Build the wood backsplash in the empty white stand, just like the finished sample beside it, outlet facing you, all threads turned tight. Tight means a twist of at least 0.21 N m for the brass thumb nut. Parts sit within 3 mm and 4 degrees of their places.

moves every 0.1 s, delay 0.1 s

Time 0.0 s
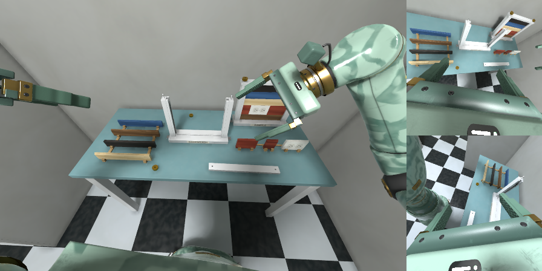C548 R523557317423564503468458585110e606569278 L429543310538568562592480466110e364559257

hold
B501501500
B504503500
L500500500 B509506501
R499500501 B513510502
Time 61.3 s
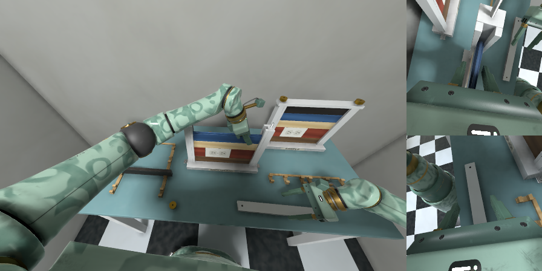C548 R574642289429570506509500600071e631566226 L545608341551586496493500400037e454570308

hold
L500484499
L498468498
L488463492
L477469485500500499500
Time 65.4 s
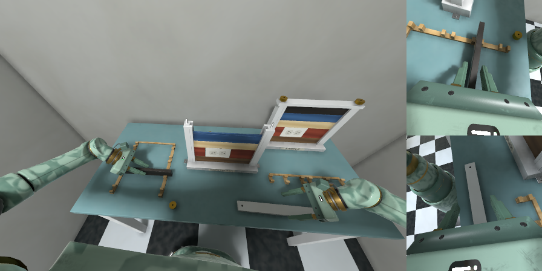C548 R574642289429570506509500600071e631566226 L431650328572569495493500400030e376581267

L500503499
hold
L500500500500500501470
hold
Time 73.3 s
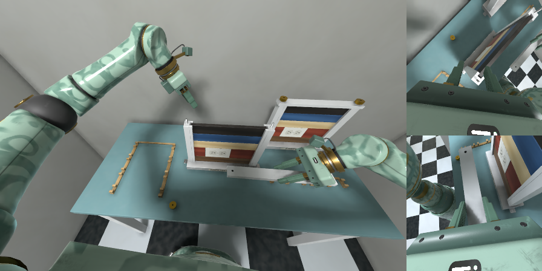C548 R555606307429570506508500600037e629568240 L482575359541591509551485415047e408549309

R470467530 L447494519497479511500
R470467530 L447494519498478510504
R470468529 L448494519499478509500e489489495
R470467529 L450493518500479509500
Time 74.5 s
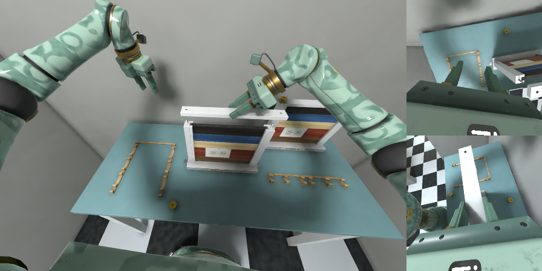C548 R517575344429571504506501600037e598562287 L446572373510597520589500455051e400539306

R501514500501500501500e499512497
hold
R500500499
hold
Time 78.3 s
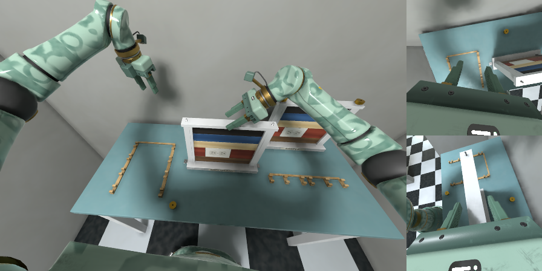C548 R517582344429570504506500600060e598565286 L446571373510597520589500454051e399539306

R500475499
R500482499
R500490500
hold
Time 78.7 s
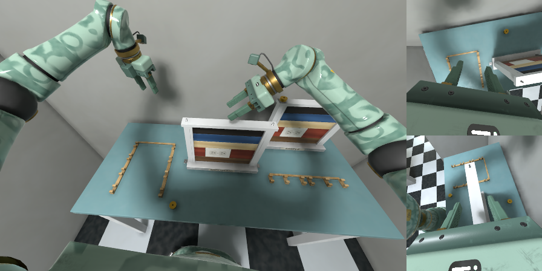C548 R517572344429570504506500600060e598561288 L446571373510597520589500454051e399539306

hold
hold
B500502497
B501506488
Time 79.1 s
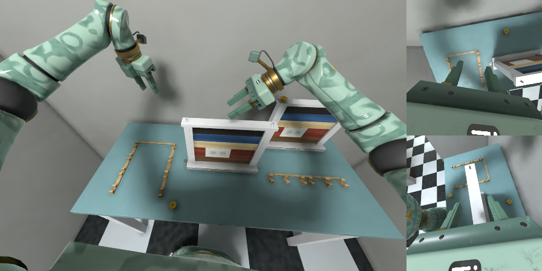C548 R517572344429570504506500600060e598561288 L446571373510597520589500454051e399539306

B501513476
L500500500 B502519464
R499499499 B502525452
B503530442
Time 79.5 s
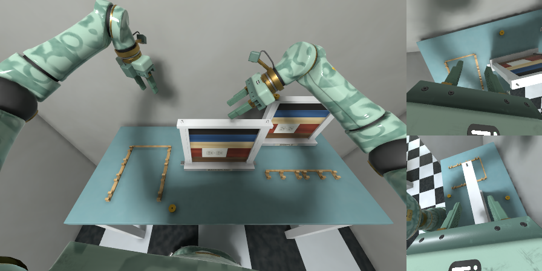C548 R517572344429570504506500600060e598561288 L446571373510597520589500454051e399539306

B504534435
B504537430
R499500500 B504538428
B505538427
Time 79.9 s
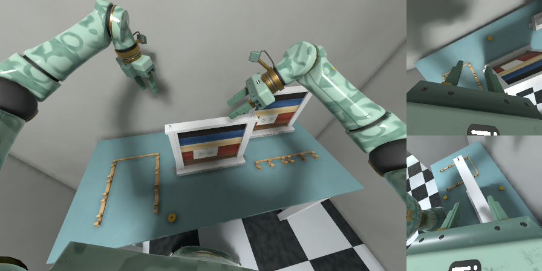C548 R517572344429570504506500600060e598561288 L446572373510597520589500454051e400539306

B505538426
B504536430
B504533437
B503529445
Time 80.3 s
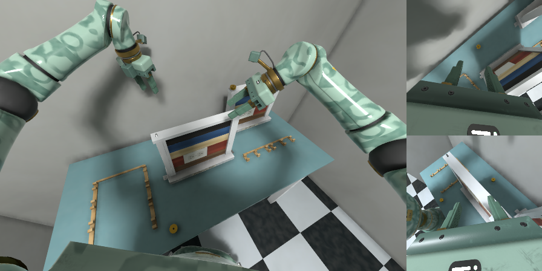C548 R517572344429570504506500600060e598561288 L446571373510597520589500454051e400539306

B502523455
B502518465
B501511478
B500505491
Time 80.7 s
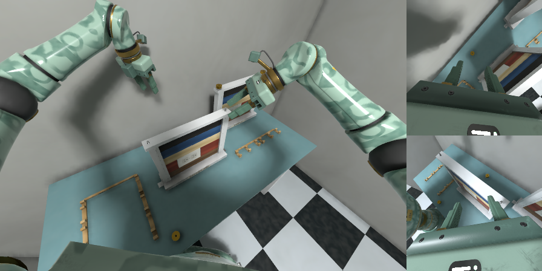C548 R517572344429570504506500600060e598561287 L446572373510597520589500454051e400539306

hold
hold
hold
hold
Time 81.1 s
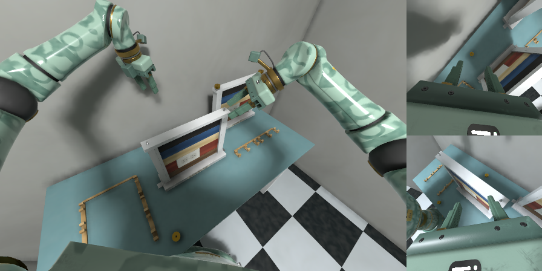C548 R517572344429570504506500600060e598561288 L446571373510597520589500454051e399539306

R493508488502496497500 L500517499
R486518476505492494500 L500535499
R481525469506489492500 L499545500
R478528464506487491497 L499549500
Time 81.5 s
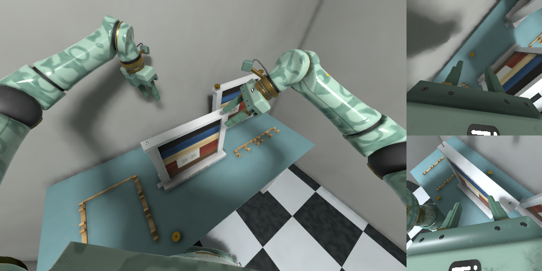C548 R512579335434575501495494600060e598563287 L446584373510597520589500454051e398546305

R478529461506486490500 L500551499
R478528461506485491500 L501550499
R478528462505485491500 L501550499
R478529462505485491500 L500551499
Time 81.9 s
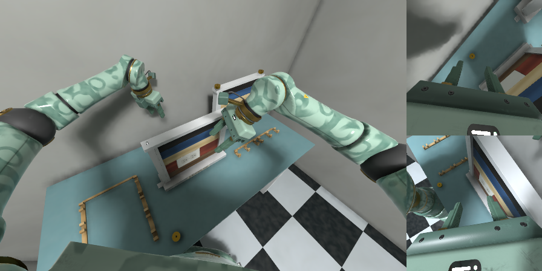C548 R502592318446584496472487595057e595565288 L446607373511597520589499455051e398558303

R477529462505485492500 L499551499
R477528462504484492497e478508508 L500550500
R478528462503484492497 L501550500
R479528463503485492500 L500547499
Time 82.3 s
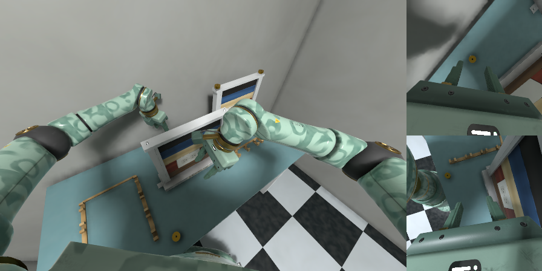C548 R493604303457590491451485586054e588567291 L446627373511597520589499455051e401567302

R478528462503484492500 L500538499e510521495
R478527462502484492500 L499526499
R478527462501483493500 L500514499
R478528462501483493500
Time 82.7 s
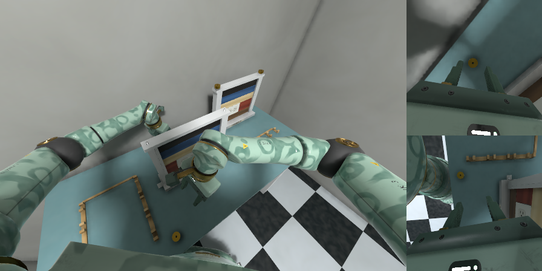C548 R484617286472595486430490571054e575570294 L446642373511597520589499455051e405575300

R478528462500484493500
R479528464500484494497e459511497
R482531468500486495500e464515493 L500499500
R486533475499489496500e472516491
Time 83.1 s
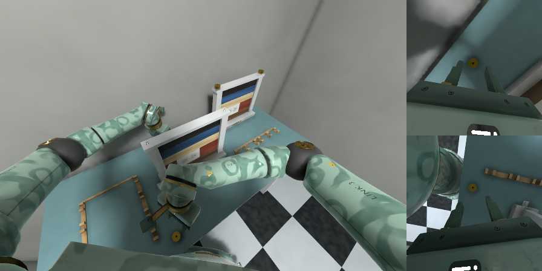C548 R474632269487597481413498549051e552575294 L446643373511597520589499455051e405576300

R493530487500494498500
R498525496
R500514499
hold
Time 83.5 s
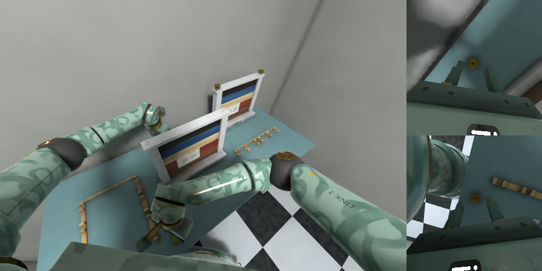C548 R472643265490597480410500544051e548580291 L446643373511597520589499455051e405576300

hold
hold
hold
R500510500 L500510499
R500520500499500500495 L500520499500500500495
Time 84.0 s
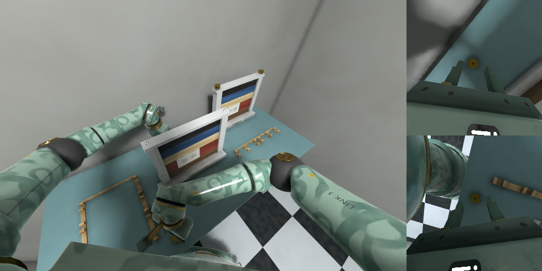C548 R472644265490597480410500544051e548581291 L446644373511597520589499455051e406577300

R500523500 L500523500
R501522500500500500495 L500521500500500500497
R500520499 L501520499
R500517499 L500517500
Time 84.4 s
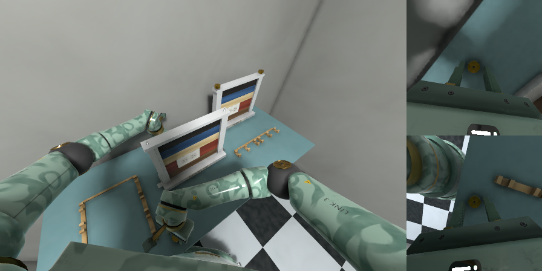C548 R472654265490597479410500544042e548585288 L446654373511597520589499455042e410581299

R500510499 L500510500
hold
hold
R500499500501500500492 L500499499500500500492
hold
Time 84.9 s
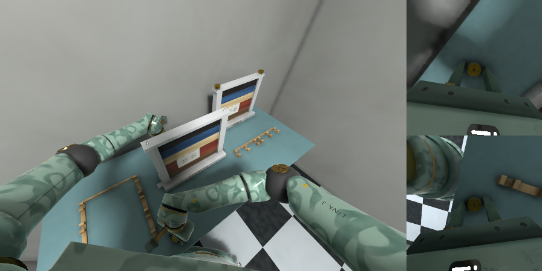C548 R472657265490597479410500544042e547586287 L446657373511597520589499455042e412582299

R500500500500500500500 L500499500500500500492
L500499500500500500492
L501499500500500500492
hold
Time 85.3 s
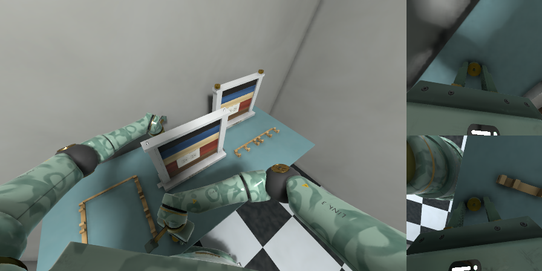C548 R472657265490597480410500544034e547586287 L446657373511597520589499455029e412582299

R500499500500500500492 L500499499501500500492
hold
R500500499500500500492 L500500500500500500500
hold
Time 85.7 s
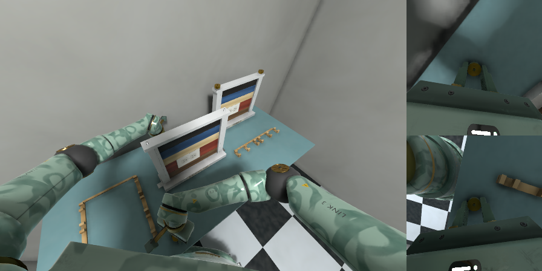C548 R472657265490597480410500544028e547586287 L447657373512597520589499455028e411582299

hold
hold
L500483499500498500500
L500466499499495500500
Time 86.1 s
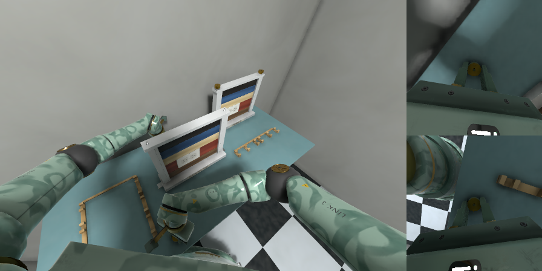C548 R472657265490597480410500544027e547586287 L447656373511597520589499455028e410581299

L499457499497485499500
L499453498495475498500
L499452496494471499500
L500453493494470499500
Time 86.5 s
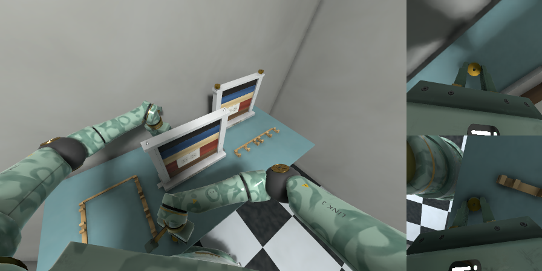C548 R472657265490597480410500544027e547586287 L446637373508598518598496481027e405572301

L501455490495469500500
L501456487495470500500e493476506
L501458484496470500500e491471505
L502460481496469501500
